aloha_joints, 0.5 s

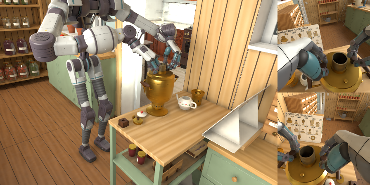R joints 76 44 -73 121 35 -73 99, 663 -19 308, 10 44 -89, 97 -24 -1, 15, tips 21 40 152, 34 75 154, 9 76 154. L joints 60 48 -50 115 51 -65 61, 678 103 307, -3 -42 -91, -100 6 1, 15, tips 23 -40 152, 33 -74 154, 9 -77 154. Torso joints 539. Base. Camera 1365 -955 708, -59 68 -43, 74 67 5
[1.052, 0.843, -0.874, 2.010, 0.895, -1.130, 1.057, 0.13, 0.023, -0.040, 0.152, 0.033, -0.074, 0.154, 0.009, -0.077, 0.154, 1.329, 0.761, -1.278, 2.105, 0.610, -1.268, 1.733, 0.13, 0.021, 0.040, 0.152, 0.034, 0.075, 0.154, 0.009, 0.076, 0.154, 0.539, 0.000, 0.000, 0.000]

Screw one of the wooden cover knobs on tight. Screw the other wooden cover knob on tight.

[1.141, 0.811, -0.895, 1.766, 1.474, -1.091, 0.233, 0.00, 0.023, -0.059, 0.146, 0.032, -0.065, 0.151, 0.008, -0.066, 0.150, 1.308, 0.570, -1.281, 2.096, 0.426, -1.806, 2.199, 0.00, 0.023, 0.057, 0.148, 0.032, 0.065, 0.151, 0.009, 0.068, 0.151, 0.539, 0.000, 0.000, 0.000]
